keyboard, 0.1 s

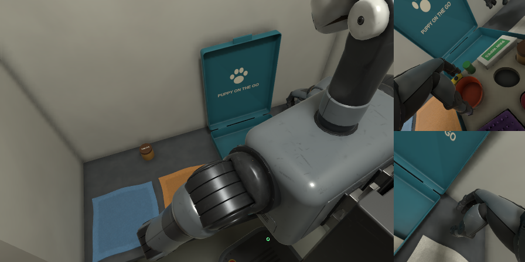R 358 810 775, 0 100 0, -31 0 95, 44, tips 17 17 124, 26 77 125, 6 77 125, -13 40 67. L 120 824 514, -1 100 1, 20 1 -98, 93, tips 17 7 123, 28 -100 125, 6 -104 124, -13 -40 66. Base. Camera 930, -7 76 64, 100 9 0

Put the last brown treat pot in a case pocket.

L> a10 r8 w2 q1 x16 thumb 0 -1 0 index 0 2 0 middle 0 3 0
